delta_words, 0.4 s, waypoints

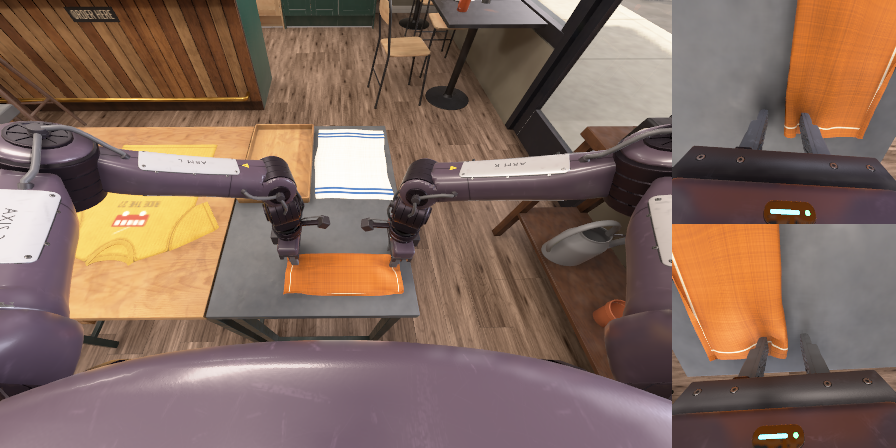R 158 633 298, 0 100 -4, 0 4 100, 40. L -115 633 305, 0 100 -4, 1 -4 -100, 40. Base. Head 0 57. Camera 646, 0 84 54, 100 0 0

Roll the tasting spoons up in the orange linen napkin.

R down 2 near 13 tipnear 3 close 31 L down 2 near 12 tipnear 3 close 32 B500500500
